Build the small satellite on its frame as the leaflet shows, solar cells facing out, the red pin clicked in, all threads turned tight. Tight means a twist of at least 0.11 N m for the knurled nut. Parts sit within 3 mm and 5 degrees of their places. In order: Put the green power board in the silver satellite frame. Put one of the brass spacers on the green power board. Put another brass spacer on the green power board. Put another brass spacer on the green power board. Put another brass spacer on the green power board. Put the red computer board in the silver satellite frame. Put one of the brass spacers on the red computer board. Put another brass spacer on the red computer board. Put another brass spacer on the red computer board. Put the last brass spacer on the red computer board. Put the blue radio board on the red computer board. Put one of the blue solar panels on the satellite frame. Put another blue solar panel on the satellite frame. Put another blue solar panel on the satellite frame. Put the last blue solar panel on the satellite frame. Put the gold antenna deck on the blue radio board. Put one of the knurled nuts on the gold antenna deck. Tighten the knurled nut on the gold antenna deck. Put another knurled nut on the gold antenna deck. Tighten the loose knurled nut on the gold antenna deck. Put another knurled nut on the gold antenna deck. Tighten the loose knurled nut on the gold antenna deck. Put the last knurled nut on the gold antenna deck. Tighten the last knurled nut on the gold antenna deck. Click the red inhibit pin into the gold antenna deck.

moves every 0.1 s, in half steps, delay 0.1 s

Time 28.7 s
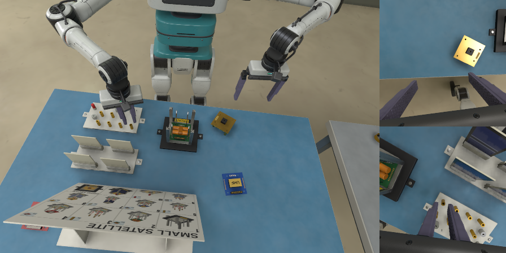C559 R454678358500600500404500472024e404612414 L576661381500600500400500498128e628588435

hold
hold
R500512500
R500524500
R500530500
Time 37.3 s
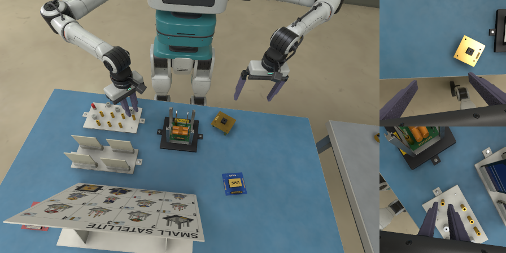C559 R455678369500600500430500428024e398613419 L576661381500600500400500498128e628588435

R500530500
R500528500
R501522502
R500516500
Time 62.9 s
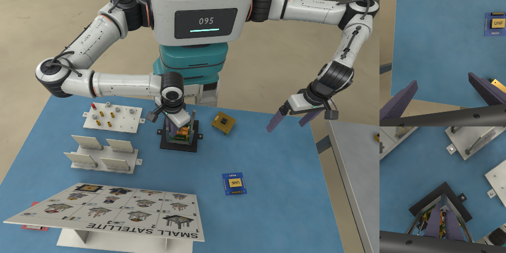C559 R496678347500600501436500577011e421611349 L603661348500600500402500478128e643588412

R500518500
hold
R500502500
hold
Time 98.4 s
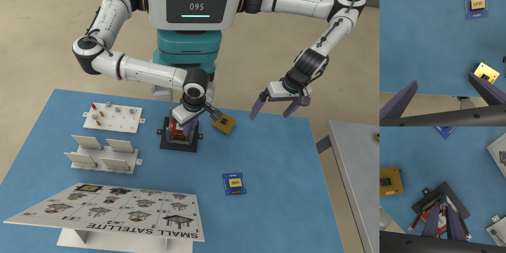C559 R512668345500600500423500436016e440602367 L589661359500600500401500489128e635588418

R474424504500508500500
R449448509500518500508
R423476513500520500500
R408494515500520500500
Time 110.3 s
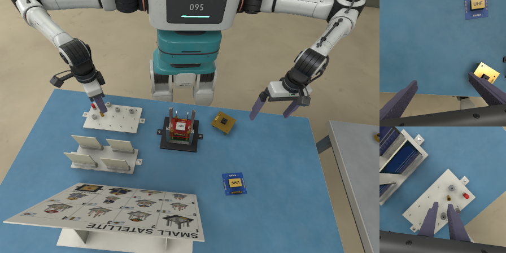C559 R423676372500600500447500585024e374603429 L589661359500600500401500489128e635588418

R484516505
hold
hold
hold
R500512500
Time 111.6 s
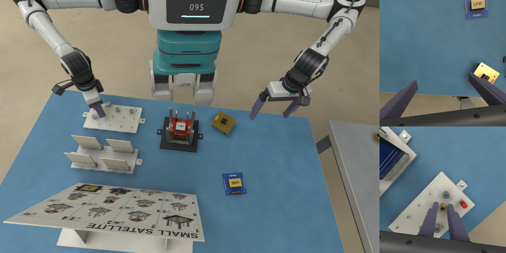C559 R421686372500600500448500586024e374604429 L589661359500600500401500489128e635588418

R500500500500500500476
hold
hold
hold
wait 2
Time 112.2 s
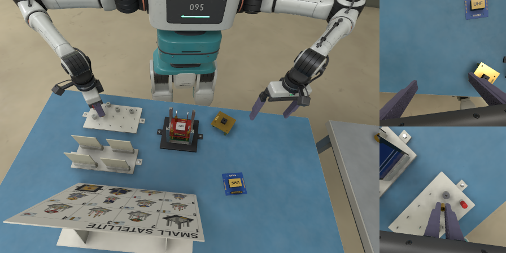C559 R421686372500600500448499586011e374604429 L589661359500600500401500489128e635588418

hold
hold
R500486500
R504470500
R522456498500498500500
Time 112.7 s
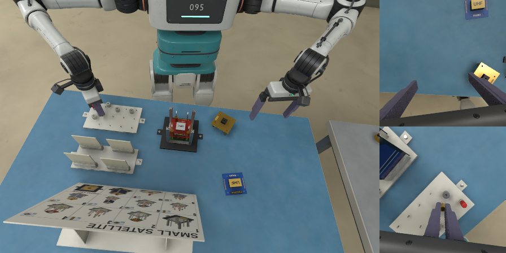C559 R422683372500600500448500586011e374604429 L589661359500600500401500489128e635588418

R543452494500496500500
R567452491500496500500e514498444
R582452488500496500500e520494426
R591456490500496500500
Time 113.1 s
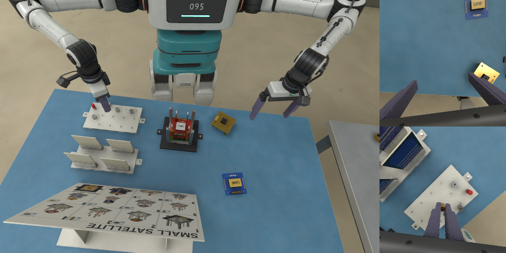C559 R435672370500600500446500584011e377603418 L589661359500600500401500489128e635587418

R592458489500496500500
R591460487502496499500
R591462487501496497500
R594464488499496498500
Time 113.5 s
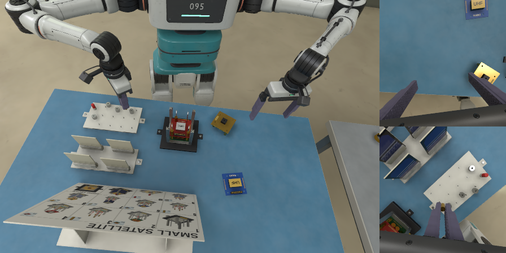C559 R455663368500600500443500582011e387602399 L589661359500600500401500489128e635587418

R594466488500496500500e567482420 Le501500502
R595468490500496500500
R594470488499496498500
R594472488499496498500
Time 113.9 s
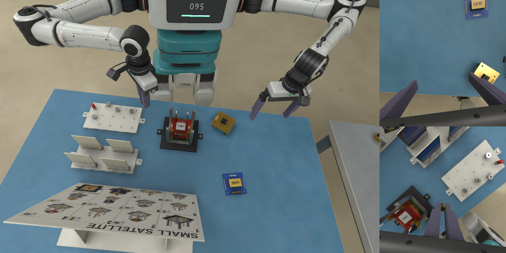C559 R476656365499600500441499581011e404599382 L589661359500600500401500489128e635587418

R596472487499496498500
R599476487499494498500
R599480487
R594488488499496498500
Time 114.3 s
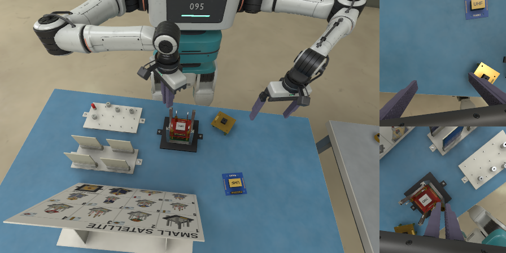C559 R497651362499600500438499579011e424595371 L589661359500600500401500489128e635587418

R585498489499494498500
R558510491
R530518495
R511514498
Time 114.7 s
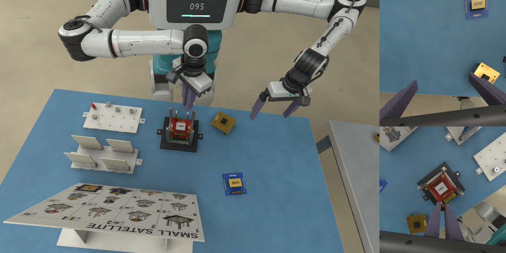C559 R510652361500600500436500577011e436595368 L589661359500600500401500489128e635587418

R502504499500498500500
hold
R500500500500500500500
R500502500
R498510501
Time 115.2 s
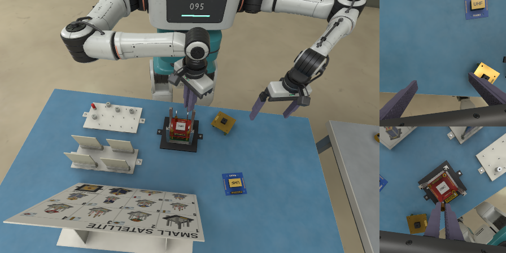C559 R511653361500600500436500577011e437596368 L589661359500600500401500489128e635587418

R498518501502498499500
R500522500
R500524500
R500532500
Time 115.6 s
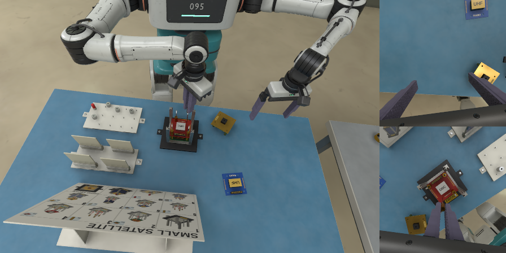C559 R511657361500600501435500576011e436598368 L589661359500600500401500489128e635587418

R500540500
R500548500
R500550500
R500544500
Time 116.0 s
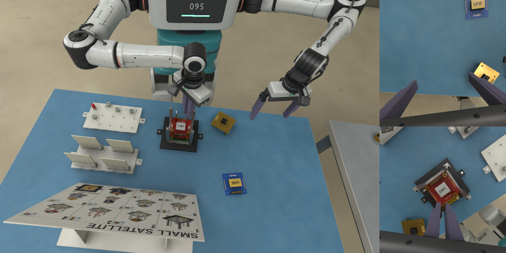C559 R511666361500600501435500576011e436603368 L589661359500600500401500489128e635587418

R500534500
R500526500
R500518500
R500510500
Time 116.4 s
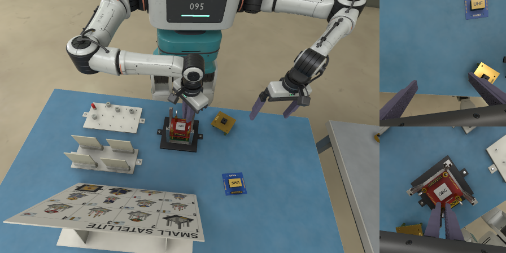C559 R510673361500600501435500576011e436606368 L589661359500600500401500489128e635587418

Re500496500
hold
hold
hold
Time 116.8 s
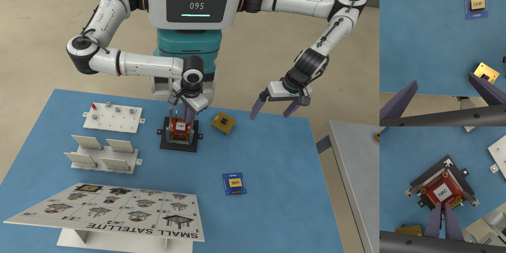C559 R511674361500600500435500576011e436606368 L589661359500600500401500489128e635587418

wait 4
R498500501500500500510
R498500501500500500505
hold
hold
hold
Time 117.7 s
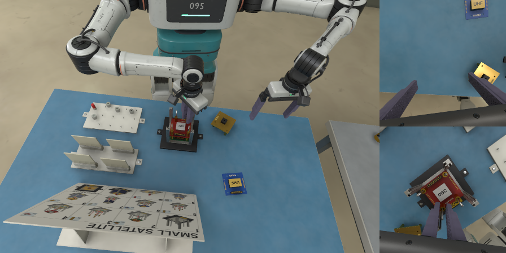C559 R510674361500600500435500576016e435606368 L589661359500600500401500489128e635587418

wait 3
R500490500 L492506484497500499460
R501478502 L480514465496500500460
R502460499 L467522440494500499460
R502446499 L456526419493500500500
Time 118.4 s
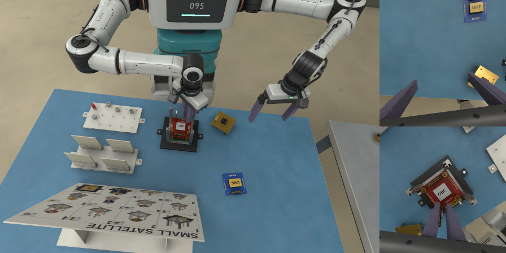C559 R510671361500600500435500576016e435604368 L586663354500600498401500489127e631588412

R500440500 L450528409492500498460
R496442498 L447526405492500498466
R474454488 L447526405492502498500e430514438
R450468477 L449530404490502499500e425516441
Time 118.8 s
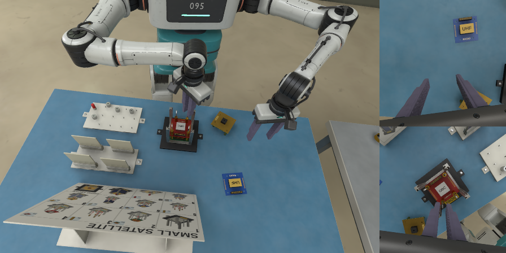C559 R510658360500600500435500576016e434598368 L575669335501600494401500489062e617591397

R426482469 L449532404490500499500e421522446
R412490461 L449530404491500501500e413528448
R405498458 L450534409490500499500
R405502458 L455536417490500499500
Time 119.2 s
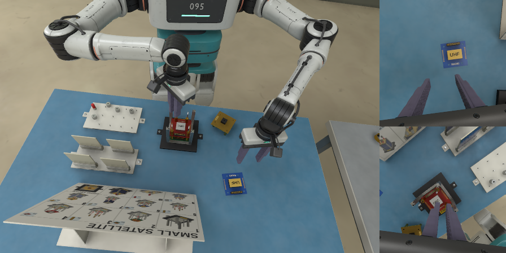C559 R493655353501600500435500576016e419598373 L564676314501599488401500489062e598597385

R405504458 L469532439492500498500
R405506458 L484526463
R407508457 L494514483496500500500
R407508457e451498535
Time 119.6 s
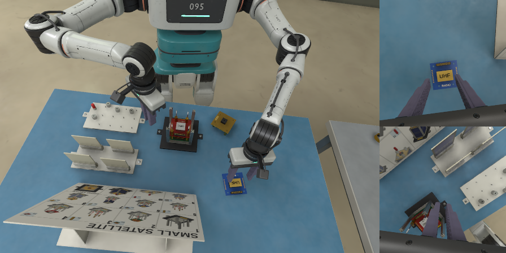C559 R472656344501600501435500576016e405599381 L558682303502599485401500489062e586603382

R407510457
R408510459498500501500
R409512461
R415510463
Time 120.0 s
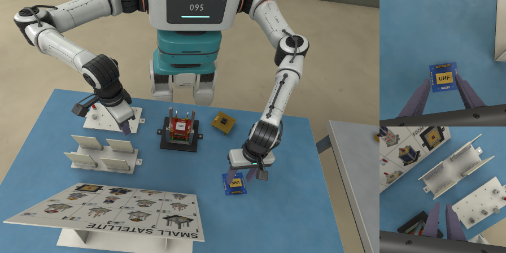C559 R452658335501600500435500576016e397600388 L558682303502599483401500489062e587603382

R438508473
R463508483
R483506492
hold
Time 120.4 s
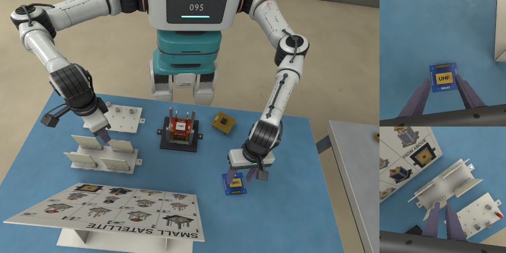C559 R440660330501600500435500576016e395601390 L558682303502599483401500489062e587603382

hold
hold
hold
L496514498500502500500
L493526497
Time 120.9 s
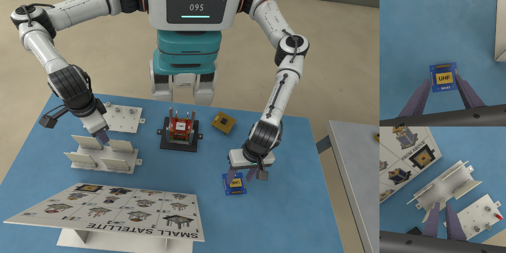C559 R440660330500600500435500576016e395601390 L558682303502599483401500489062e586604382

L494532499500502500500
L497530499
L500524500
L500516500
